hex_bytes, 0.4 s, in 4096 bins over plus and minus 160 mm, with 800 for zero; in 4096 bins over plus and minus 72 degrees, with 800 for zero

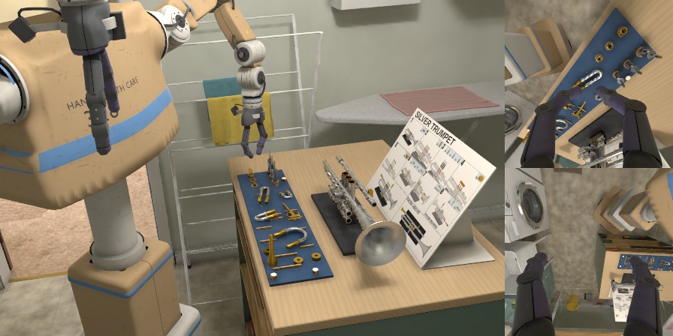R -200 215 596, 0 100 0, -17 0 99, 126, tips 0 -74 146, 0 74 147. L -29 634 1396, -1 100 -10, 63 8 77, 21, tips 0 19 146, 0 -18 146. Base. Camera 784, -3 44 90, 100 6 0

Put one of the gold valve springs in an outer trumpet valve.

7FD7FB80380080080000080080080080080080091D8F078678A8467A9D65800800800800800800800800800
